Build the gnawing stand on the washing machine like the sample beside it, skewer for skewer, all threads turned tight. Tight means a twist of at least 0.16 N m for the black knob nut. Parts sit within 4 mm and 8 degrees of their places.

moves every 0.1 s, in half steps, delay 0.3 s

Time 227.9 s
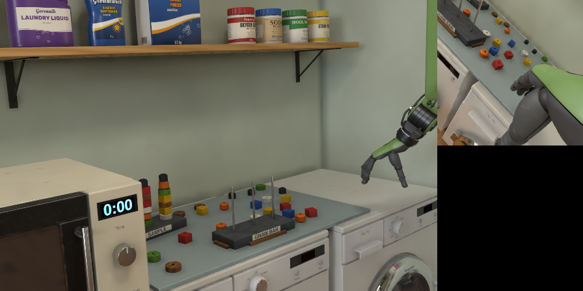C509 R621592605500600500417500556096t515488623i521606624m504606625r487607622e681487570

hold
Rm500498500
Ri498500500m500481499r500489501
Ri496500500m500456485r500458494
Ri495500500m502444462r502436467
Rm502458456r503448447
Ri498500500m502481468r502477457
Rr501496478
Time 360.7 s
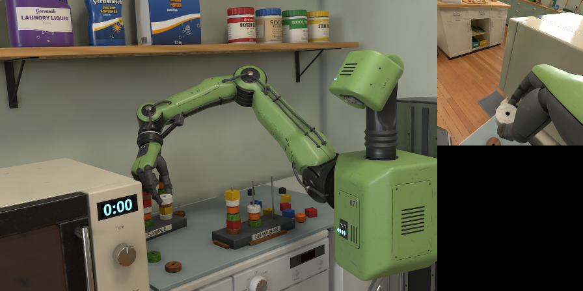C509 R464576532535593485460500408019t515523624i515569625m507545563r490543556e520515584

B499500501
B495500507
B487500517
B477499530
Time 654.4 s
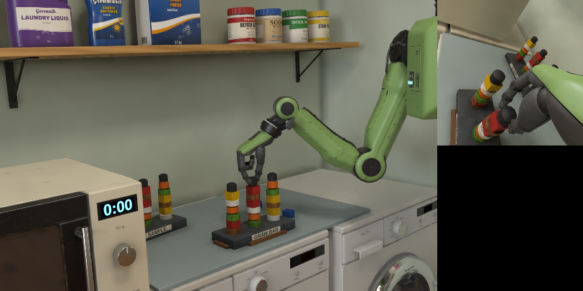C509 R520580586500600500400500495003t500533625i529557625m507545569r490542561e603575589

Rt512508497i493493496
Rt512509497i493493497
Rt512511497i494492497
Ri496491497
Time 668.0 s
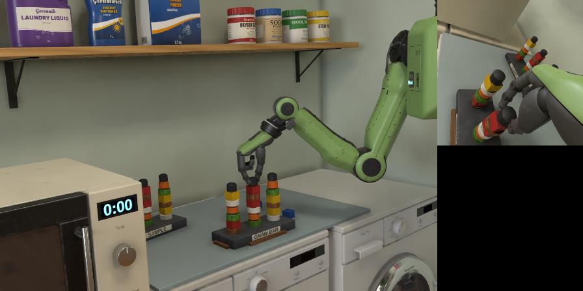C509 R520581586500600500400500495004t500533625i529558625m507545569r490542561e603575589

Rt513508498i494493497
Rt513510497i494492496
Rt513511497i494491496
Ri495490497
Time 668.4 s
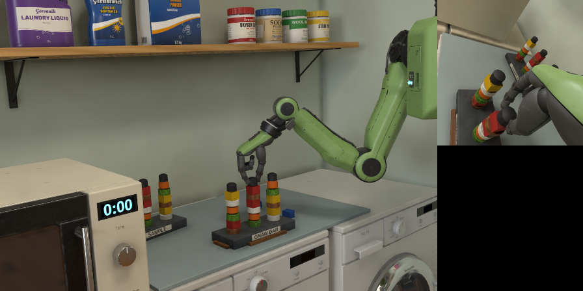C509 R520581586500600500400500495008t503530625i525560626m507545569r490542561e603575589

Rt509513497
Rt504499500i498502500
Rt502496500i499505500
Rt500497499i501504499
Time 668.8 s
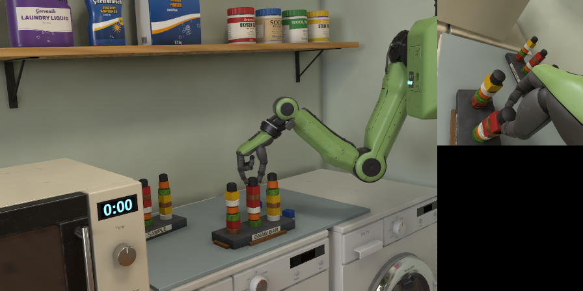C509 R520581586500600500400500495013t511527625i517564625m507545569r490542561e603575589

Rt494499500i506502500
Rt488503500i512498500
Rt485506500i514494500
Rt489508500i510492500
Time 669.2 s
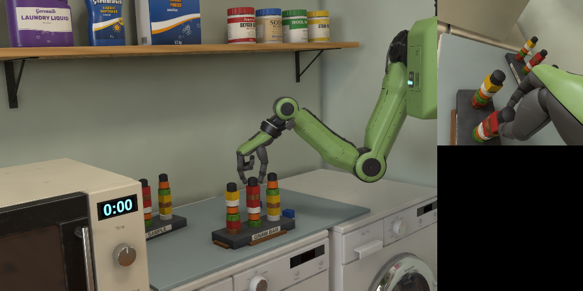C509 R520581586500600500400500495018t514524625i515568625m507545569r490542561e603575589

Rt497509499i503491499
Rt505511499i496490498
Rt510512499i494488497
Rt511508500i495492498
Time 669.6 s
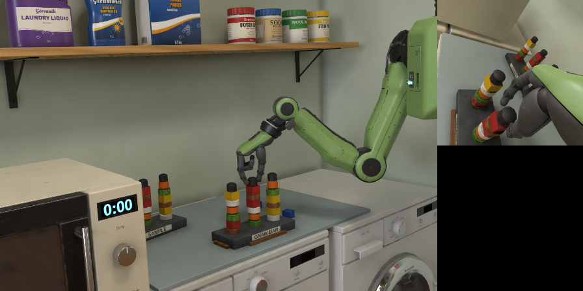C509 R520581586500600500400500495011t499528625i530563625m507545569r490542561e603575589

hold
Rt511507499i494493497
Rt512508498i494493496
Rt512508497i493493496
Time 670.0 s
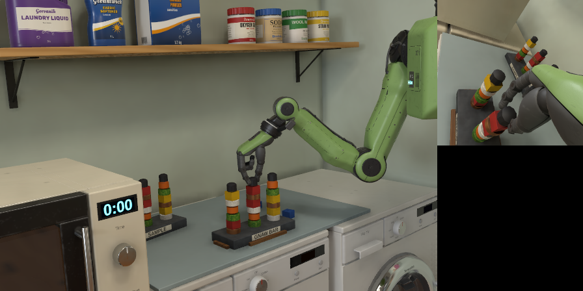C509 R520581586500600500400500495004t501533625i529558625m507545569r490542561e603575589

Rt513509497i494492496
Rt513510497i494492497
Rt512512497i495491497
Ri496490497
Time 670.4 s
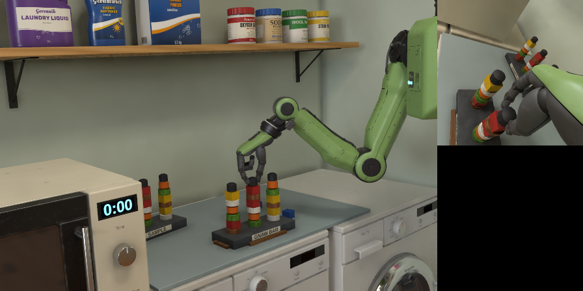C509 R520581586500600500400500495009t504530625i524561625m507545569r490542561e603575589

Rt504501500i497501500
Rt502498500i499504500
Rt501497500i500504500
Rt497498499i504503500
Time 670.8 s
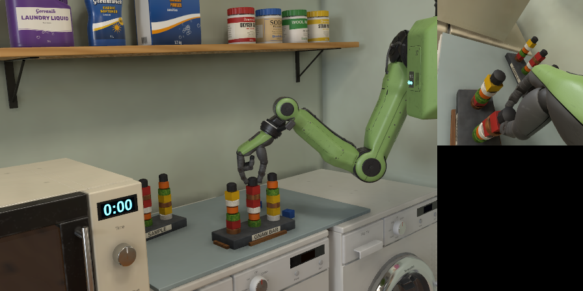C509 R520581586500600500400500495013t513527625i517564625m507545569r490542561e603575589

Rt490501499i509500500
Rt485505500i514495500
Rt486508500i513493500
Rt493509500i506492499
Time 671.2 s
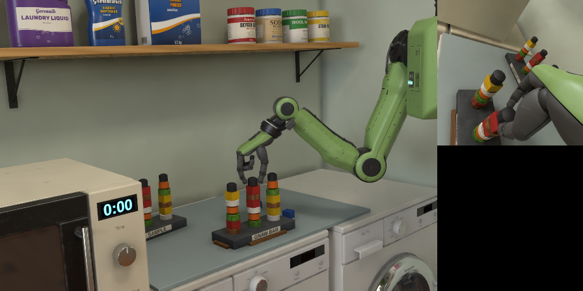C509 R520581586500600500400500495018t515524625i516568625m507545569r490542561e603575589

Rt502510499i498490498
Rt508511499i493488497
Rt511508500
Ri495493498
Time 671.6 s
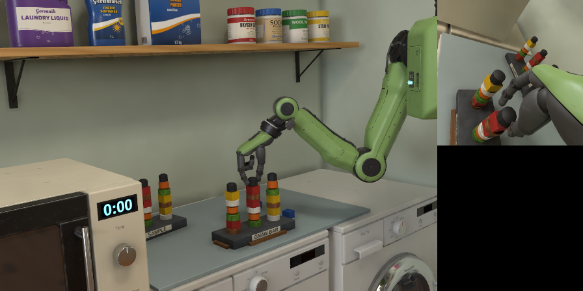C509 R520581586500600500400500495008t498530625i532562625m507545569r490542561e603575589

Rt511507499
Rt511507498i494493497
Rt512508498i494493497
Rt512509498i493493497
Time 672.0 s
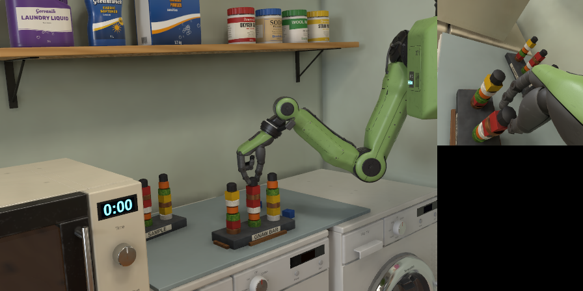C509 R520581586500600500400500495004t501532625i528558625m507545569r490542561e603575589

Rt512510497i494492496
Rt512511497i495491497
Ri496490497
Rt505501500i497501500
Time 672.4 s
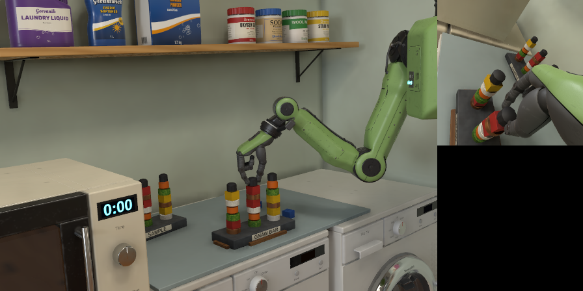C509 R520581586500600500400500495010t506528625i523561626m507545569r490542561e603575589

Rt502498500i498503500
Rt502496500i500505500
Rt499497499i502504499
R500500500t493499500i508501500
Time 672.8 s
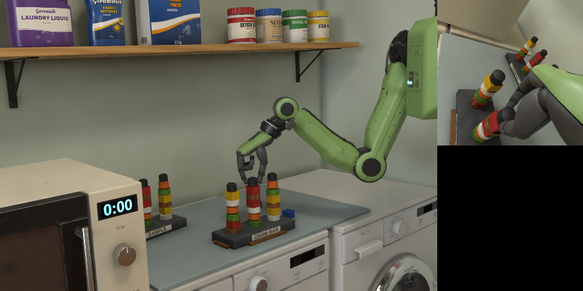C509 R520581586500600500400500495013t514527625i515564626m507545569r490542561e603575589

Rt487504500i513497500
Rt485507500i514493500
Rt491509500i509492500
Rt499510499i501491499
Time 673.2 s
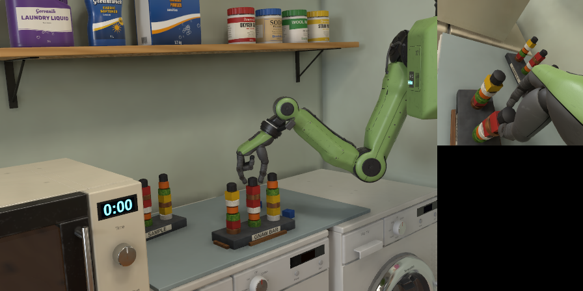C509 R520581586500600500400500495018t512523625i518568625m507545569r490542561e603575589

Rt507511499i495489498
Rt509512499i493489497
Rt510508500i495493498
Rt510507499i495493497
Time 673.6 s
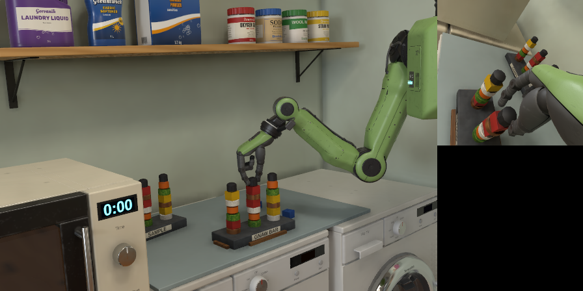C509 R520581586500600500400500495006t499531625i531560625m507545569r490542561e603575589

Rt511507499i495494497
Rt511508498i494494497
Rt512509498i494493497
Rt512510497i494493497
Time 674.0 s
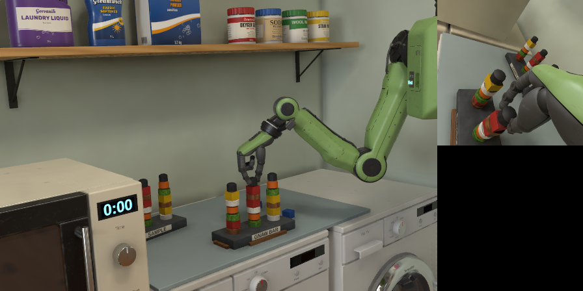C509 R520581586500600500400500495004t502532625i528558625m507545569r490542561e603575589

Rt511511497i494492497
Rt511512497i495491497
hold
Rt503499499i497502500
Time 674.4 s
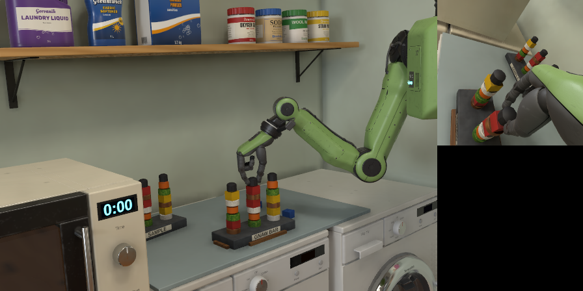C509 R520581586500600500400500495010t507528625i522561626m507545569r490542561e603575589

Rt502496499i499505500
Rt500496499i500505500
Rt495498500i505503500
Rt489502500i511499500
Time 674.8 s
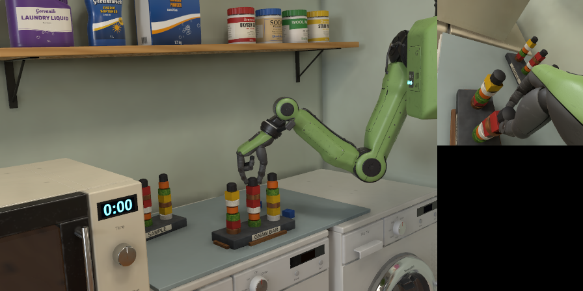C509 R520581586500600500400500495013t514527625i516564626m507545569r490542561e603575589

Rt485506500i514495500
Rt488508500i512493500
Rt495509500i504492499
Rt504511500i497490498
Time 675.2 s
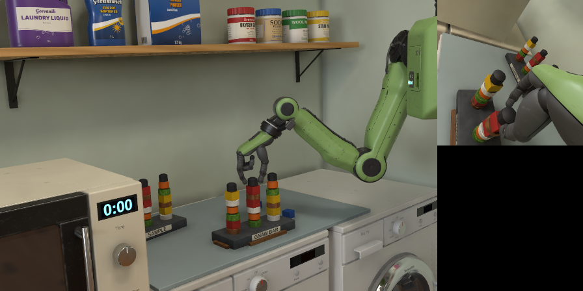C509 R520581586500600500400500495018t510524625i520568626m507545569r490542561e603575589

Rt509512499i493488497
Rt511508500i495492498
Rt510507499
Rt510507499i495493497
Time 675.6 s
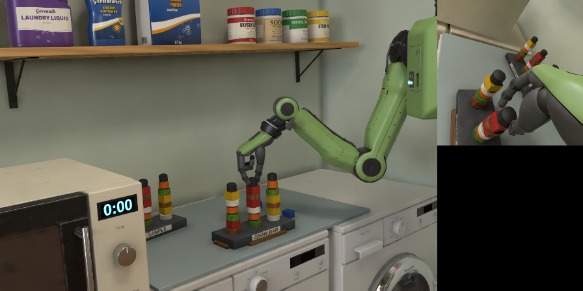C509 R520581586500600500400500495005t499532625i530558625m507545569r490542561e603575589

Rt511507498i494493497
Rt512508498i494493497
Rt513509498i494493497
Rt512510497i494492496
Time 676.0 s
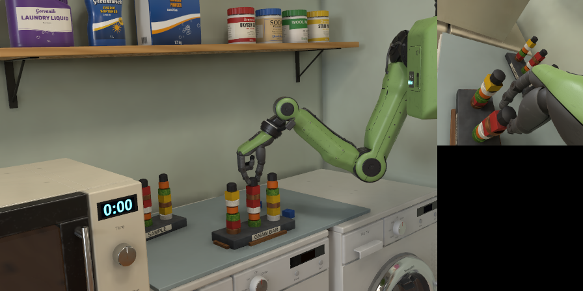C509 R520581586500600500400500495005t502532625i528558625m507545569r490542561e603575589

Rt511511497i494492497
Rt510512497
Rt505500500i497501500
Rt503498500i499504500
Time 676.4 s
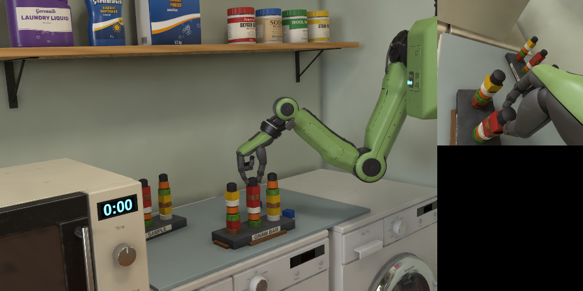C509 R520581586500600500400500495011t508528625i521562626m507545569r490542561e603575589

Rt502496500i499505500
Rt498497500i502503500
Rt492500499i509500500
Rt486505500i513496500
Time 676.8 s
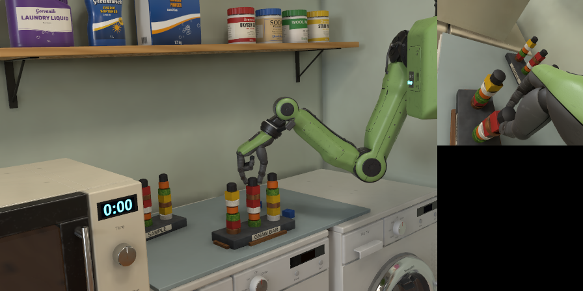C509 R520581586500600500400500495015t514526625i515565626m507545570r490542561e603575589

Rt486508500i514493500
Rt492508500i508493500
Rt501510499i500491498
Rt507511499i494489497
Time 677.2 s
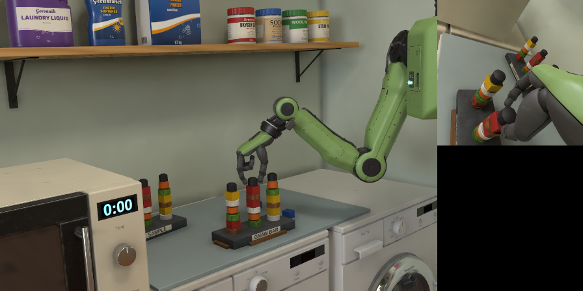C509 R520581586500600500400500495016t507525625i524567626m507545569r490542561e603575589

Rt509512499i493489497
Rt510507500i495493498
Rt510507499
Rt511507499i495493497
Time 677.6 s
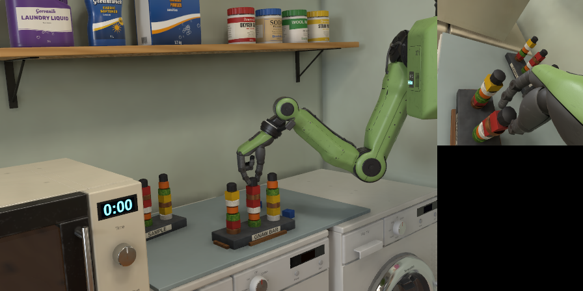C509 R520581586500600500400500495004t499532625i530558625m507545569r490542561e603575589

Rt512508498i494493497
Rt512508498i493493497
Rt513510497i494492497
Rt512511497i494492497
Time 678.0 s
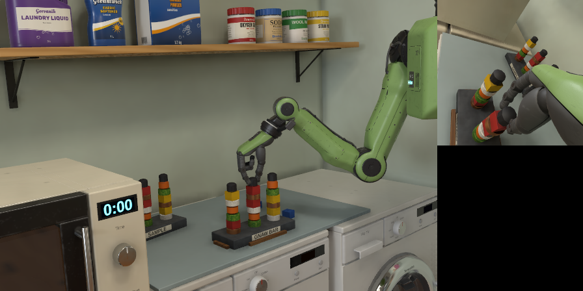C509 R520581586500600500400500495006t502531625i527559625m507545569r490542561e603575589

Rt511512497
hold
Rt504499499i498502499
Rt502496499i499505499
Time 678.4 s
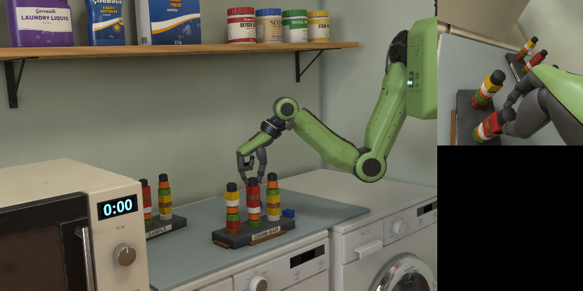C509 R520581586500600500400500495011t508528625i520562626m507545569r490542561e603575589

Rt500496500i500505500
Rt494499500i506502500
Rt488503500i512498500
Rt485507500i514494500
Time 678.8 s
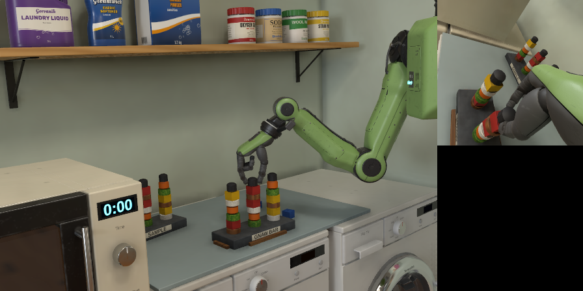C509 R520581586500600500400500495015t515525625i516566625m507545569r490542561e603575589

Rt489508500i510492500
Rt497509500i503491500
Rt505511499i496489498
Rt509512499i493488497
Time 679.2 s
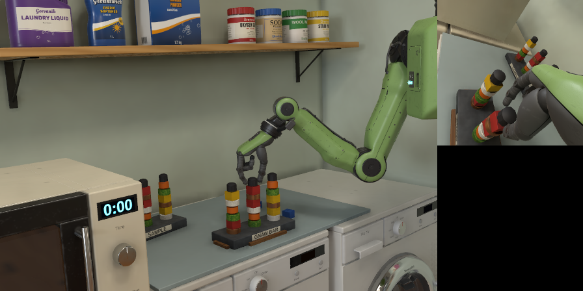C509 R520581586500600500400500495015t504526625i527566625m507545569r490542561e603575589

Rt511508499i495492497
Ri495493497
Rt511507499i495493497
Rt511508499i494493497
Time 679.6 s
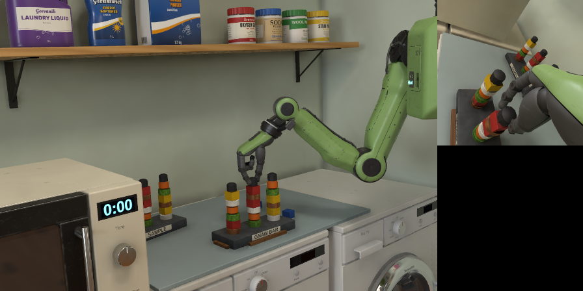C509 R520581586500600500400500495004t500533625i529557625m507545569r490542561e603575589

Rt512508498i494493497
R500500500t512509497i493492496
Rt513510497i494492497
Rt512511497i495491497
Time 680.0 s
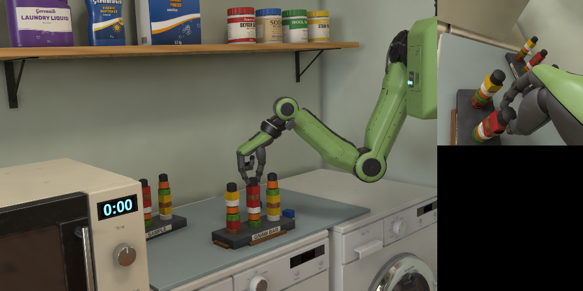C509 R520581586500600500400500495007t503531625i526560625m507545569r490542561e603575589

Ri497490497
Rt505500500i497501500
Rt503497500i499504500
Rt501497500i499505500
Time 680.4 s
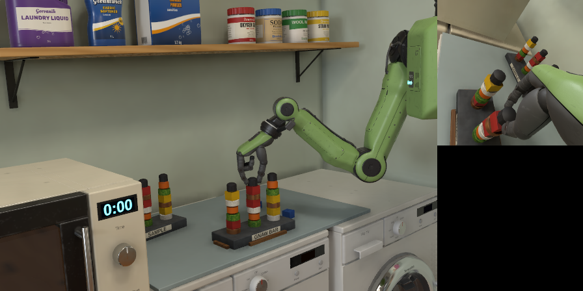C509 R520581586500600500400500495012t510527625i518563626m507545569r490542561e603575589

Rt497498499i504503499
Rt490501500i509500500
Rt486505500i514495500
Rt486508500i513493500
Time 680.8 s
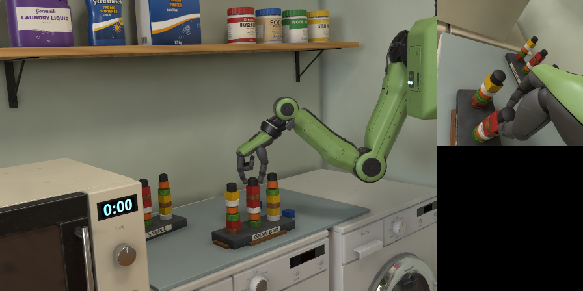C509 R520581586500600500400500495017t515524625i516567626m507545570r490542561e603575589

Rt493509499i506492499
Rt502510499i498490498
Rt509511499i494488497
Rt511508500i494491498
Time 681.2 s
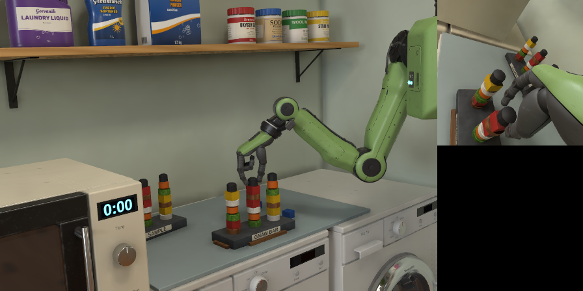C509 R520581586500600500400500495012t501527625i529564626m507545569r490542561e603575589

hold
Rt511507499i495493497
Rt511507499i495493497
Rt512508498i494493497
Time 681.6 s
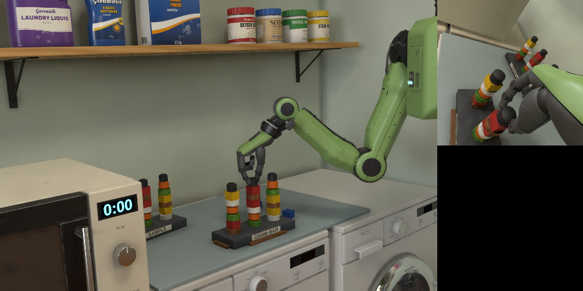C509 R520581586500600500400500495003t500533624i529558625m507545569r490542561e603575589

Rt512509498i493493497
Rt513510497i493492497
Rt512511497i494491497
Rt511512497i496490497
